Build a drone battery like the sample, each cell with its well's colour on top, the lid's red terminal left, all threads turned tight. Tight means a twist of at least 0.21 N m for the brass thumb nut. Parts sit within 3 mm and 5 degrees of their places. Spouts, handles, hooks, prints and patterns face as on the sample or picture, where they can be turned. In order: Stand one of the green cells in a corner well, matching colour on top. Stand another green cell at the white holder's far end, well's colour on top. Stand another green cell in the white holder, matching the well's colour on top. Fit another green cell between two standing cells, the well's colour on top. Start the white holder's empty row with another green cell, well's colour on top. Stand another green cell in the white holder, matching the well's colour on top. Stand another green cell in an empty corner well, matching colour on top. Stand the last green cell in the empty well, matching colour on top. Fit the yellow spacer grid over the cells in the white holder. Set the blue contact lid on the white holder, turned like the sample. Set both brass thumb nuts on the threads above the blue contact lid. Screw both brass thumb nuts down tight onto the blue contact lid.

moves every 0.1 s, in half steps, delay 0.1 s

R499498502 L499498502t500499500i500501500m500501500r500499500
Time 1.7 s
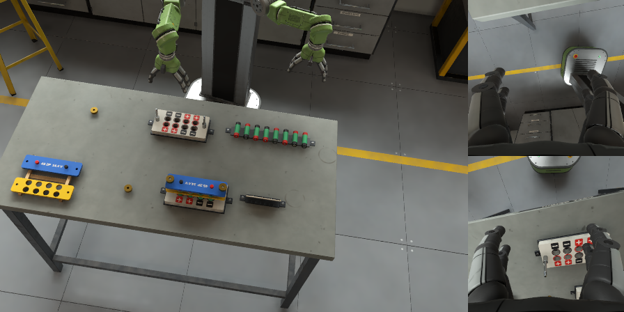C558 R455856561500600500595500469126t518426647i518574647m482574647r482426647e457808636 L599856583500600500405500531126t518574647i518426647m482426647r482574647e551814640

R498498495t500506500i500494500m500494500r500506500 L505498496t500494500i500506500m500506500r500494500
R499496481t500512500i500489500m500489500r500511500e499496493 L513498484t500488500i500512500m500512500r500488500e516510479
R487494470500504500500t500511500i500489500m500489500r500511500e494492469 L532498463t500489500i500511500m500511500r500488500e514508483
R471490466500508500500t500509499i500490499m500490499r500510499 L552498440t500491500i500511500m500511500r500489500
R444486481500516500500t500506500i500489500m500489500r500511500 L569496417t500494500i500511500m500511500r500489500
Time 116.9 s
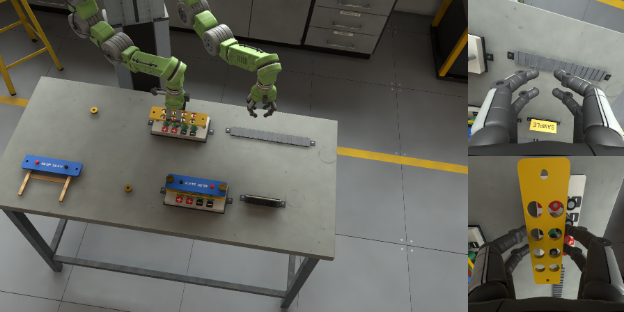C558 R465857522500600500514500599052t518466646i518534646m482534646r482466646e408819569 L545849523500600501600500505022t518519646i518481646m482481647r482519646e503814581

R502506538
R500508525
R499508513502500501500
R497506505
hold
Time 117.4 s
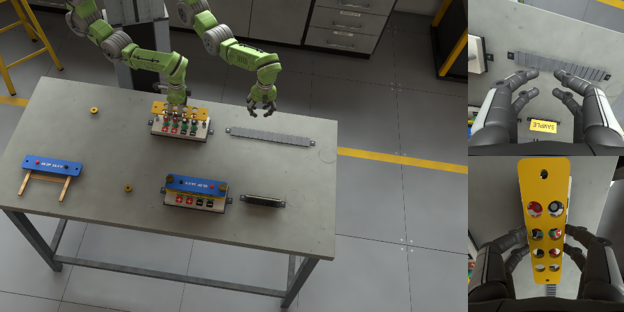C558 R466859527500600500514500599052t518466646i518534646m482534646r482466646e407821571 L545849523500600501600500505022t518519646i518481646m482481647r482519646e503814581

hold
hold
R498500503
R499504502498502499500
R499508502
R497508501e500502500
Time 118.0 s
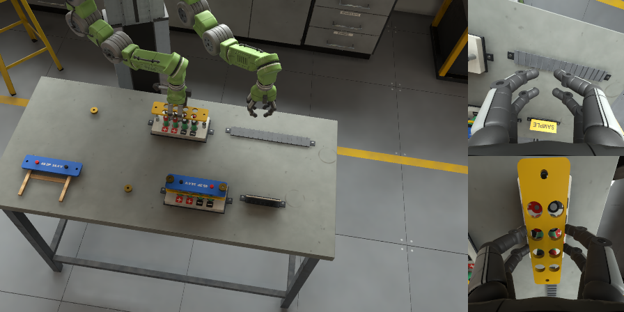C558 R466860528500600500515500599052t518466646i518534646m482534646r482466646e407822572 L545849523500600501600500505022t518519646i518481646m482481647r482519646e503814581

R497510501e500498500
R497510501e501500498
R496512503500500500500e501506498
R496510503e501506498
R497510501e500504500
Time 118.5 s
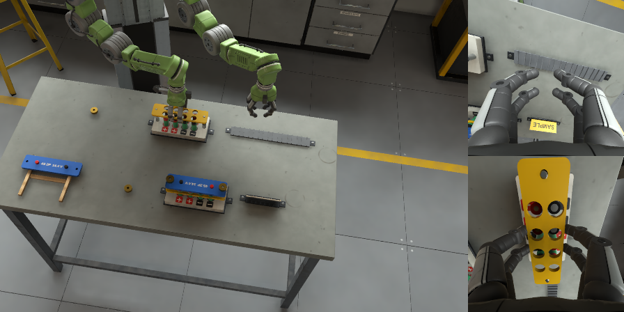C558 R466864528500600500515500599052t518466646i518534646m482534646r482466646e407823572 L545849523500600501600500505022t518519646i518481646m482481647r482519646e503814581

R499510502
R497510501
R497510501
R496510503
R498510503
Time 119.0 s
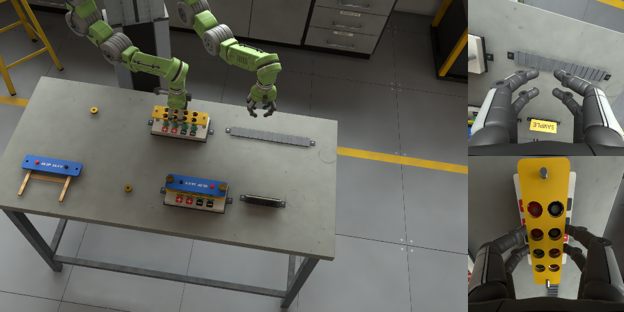C558 R466867528500600500515500599052t518466646i518534646m482534646r482466646e406824572 L545849523500600501600500505022t518519646i518481646m482481647r482519646e503814581

R497510501
R497510501
R497510501
R496510503
R497510501
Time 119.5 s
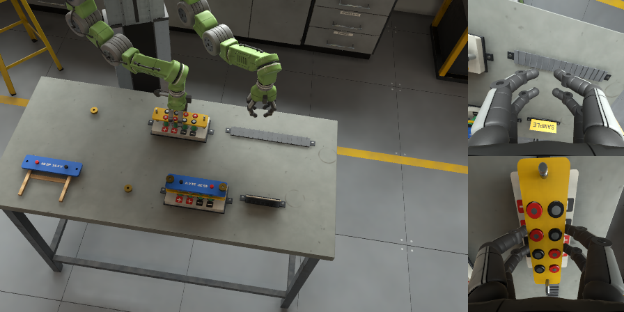C558 R466870527500600500515500599052t518466646i518534646m482534646r482466646e406826573 L545849523500600501600500505022t518519646i518481646m482481647r482519646e503814581

R497510501
R497510501
R496510503
R498510503
hold
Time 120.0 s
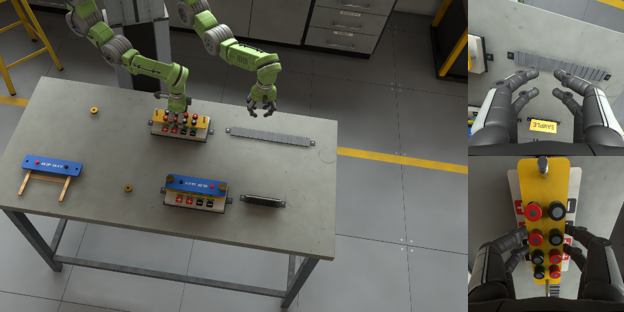C558 R466873528500600500515500599052t518466646i518534646m482534646r482466646e406827573 L545849523500600501600500505022t518519646i518481646m482481647r482519646e503814581

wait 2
R497502501t500509498i500487497m500486497r500513497
Rt500501500i500499500m500499500r500501500
Rt500499500i500501500m500501500r500499500
Rt500499500i500501500m500501500r500499500
Rt500498500i500502500m500502500r500499500
Rt500498500i500502500m500502500r500498500
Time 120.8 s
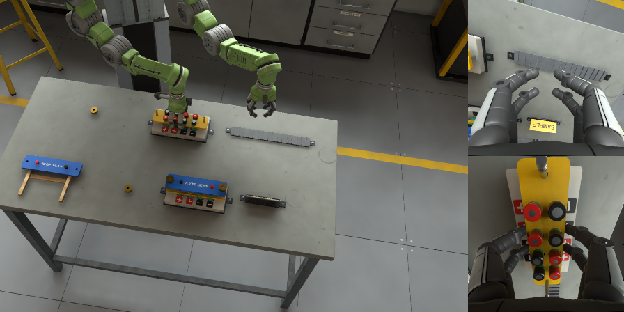C558 R466873528500600500515500599057t518463646i518537646m482537646r482464646e406828573 L545849523500600501600500505022t518519646i518481646m482481647r482519646e503814581

Rt500494500i500506500m500506500r500494500
Rt500495500i500505500m500505500
Rr500496500
hold
R497494501
R497484501
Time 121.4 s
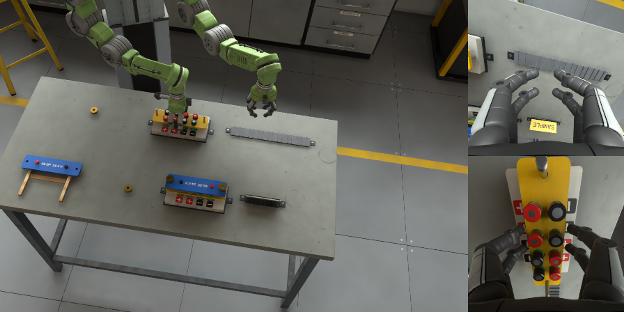C558 R466873528500600500515500599068t518458646i518542646m482542646r482458646e406827573 L545849523500600501600500505022t518519646i518481646m482481647r482519646e503814581

R497468501
R497448501
R494434499500504500500
R484426491500512500500
R468434475500524500500
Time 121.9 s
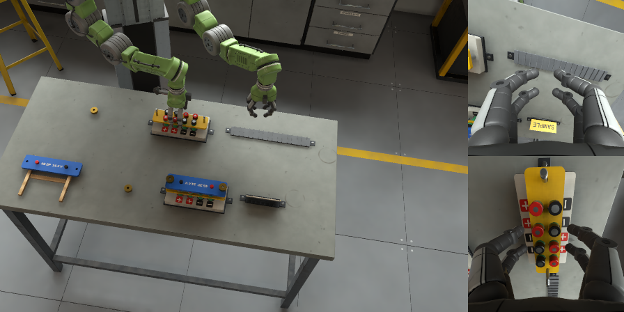C558 R466862527500600500517500599068t518458646i518542646m482542646r482458646e406820572 L546849523500600501600500505022t518519646i518481646m482481647r482519646e503814581

R446452456500544500500
R424472439502562501500
R407486425502578501500
R396494419499584502500
R391498421499588502500
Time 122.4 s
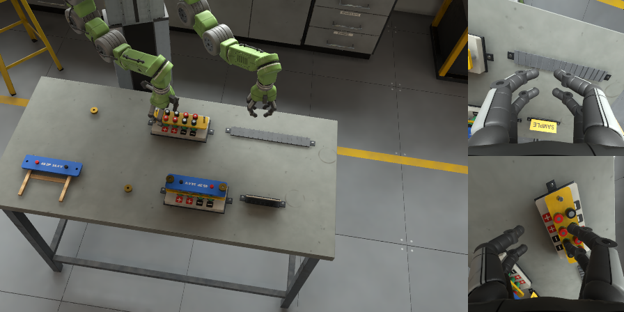C558 R449853513500600500562500578068t518458646i518542646m482542646r482458646e400817567 L545849523500600501600500505022t518519646i518481646m482481647r482519646e503814581

R386498430499586502500
R380498436499586502500
R377498441499586502500
R376498443500586500500
R375498444500586500500
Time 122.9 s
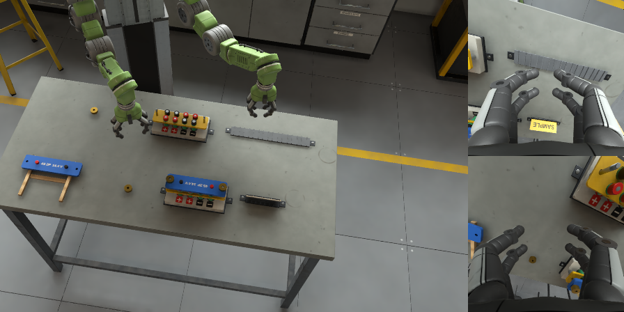C558 R419852495500600500599500513068t518458646i518542646m482542646r482458646e390818561 L545849523500600501600500505022t518519646i518481646m482481647r482519646e503814581

R375498444499586502500
R375496444499588502500
R376496443499590502500
R378498444499590502500
R379498442499590502500
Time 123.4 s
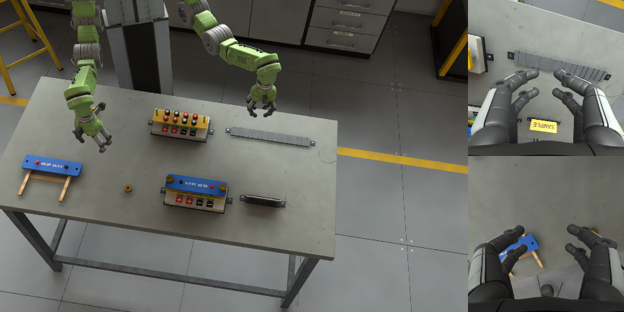C558 R384852479500600501574500432068t518458646i518542646m482542646r482458646e380817550 L545849523500600501600500505022t518519646i518481646m482481647r482519646e503814581

R378498439499590502500
R380496436499588502500
R388496438499584502500
R399496444497576501500
R418496454496562503500
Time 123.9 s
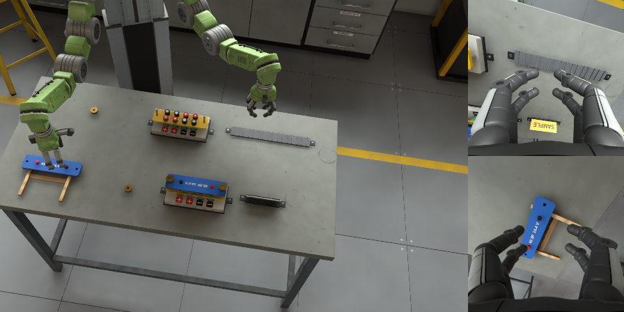C558 R355852463501600502506502400068t518458646i518542646m482542646r482458646e367816533 L545849522501600501600499505022t518519646i518481646m482481647r482519646e503814581

R446494470496542503500
R472494484497524501500
R491496495
R499498502499502502500
hold
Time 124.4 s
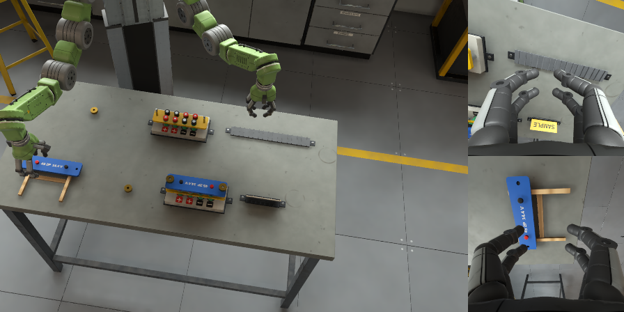C558 R347852458501600501485501401068t518458646i518542646m482542646r482458646e363815529 L545849523501600501600499505022t518519646i518481646m482481647r482519646e503814581

hold
B497502500
B487508501
B474516501
B465521501
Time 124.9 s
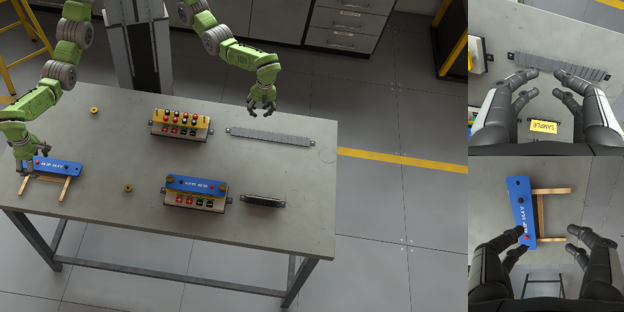C558 R348853460500600501485501401068t518458646i518542646m482542646r482458646e365815534 L546849525501600501600499505022t518519646i518481646m482481647r482519646e504814587

R505484519 B466520501
B476514501
hold
hold
hold
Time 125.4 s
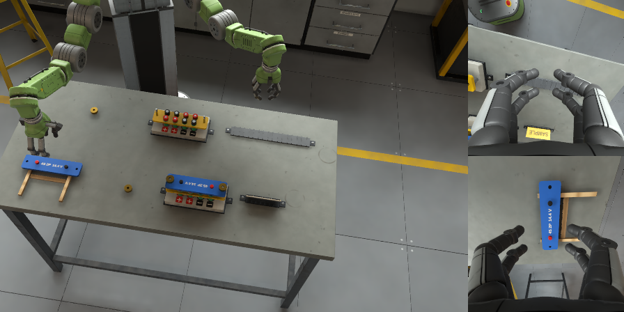C558 R353850478500600499486499401068t518458646i518542646m482542646r482458646e368815545 L551848543500600499600500506022t518519646i518481646m482481647r482519646e507814598

hold
hold
hold
hold
hold
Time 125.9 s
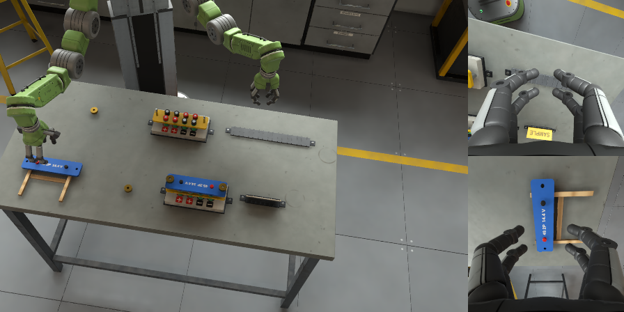C558 R351852474500600500485500401068t518458646i518542646m482542646r482458646e368815545 L550849540501600501600499506022t518519646i518481646m482481647r482519646e507814598

hold
hold
R498514499
R498524503
R499546506
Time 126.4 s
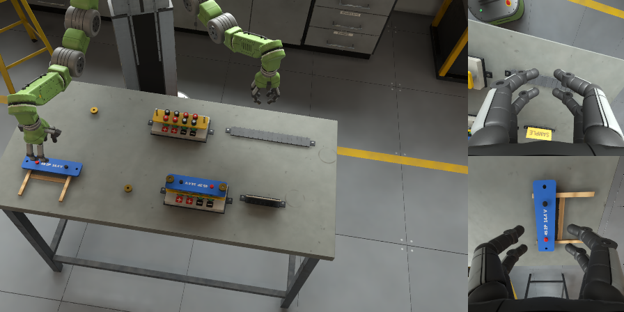C558 R352854474500600501486501401068t518458646i518542646m482542646r482458646e368817545 L550849539501600501600499506022t518519646i518481646m482481647r482519646e507814597

R500566504
R500582504
R500580500
R500562500
R500540500
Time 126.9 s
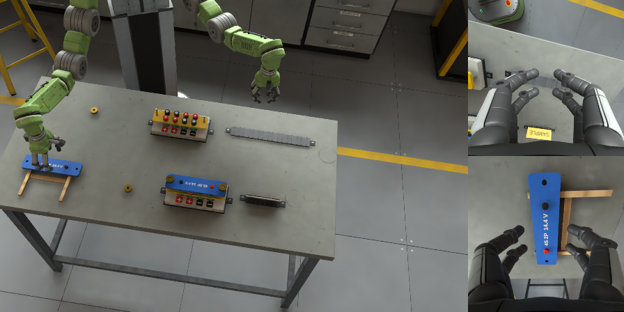C558 R351872474500600501486501401068t518458646i518542646m482542646r482458646e368824548 L550849539501600501600499506022t518519646i518481646m482481647r482519646e507814598

R499516502 L500498504
hold
R500496504
hold
hold
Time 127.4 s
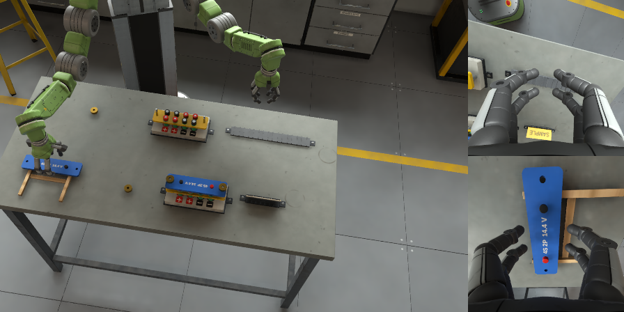C558 R351875474500600500486501401068t518458646i518542646m482542646r482458646e368824548 L550849540501600501600499506022t518519646i518481646m482481647r482519646e507814598

hold
R503498504
hold
hold
hold
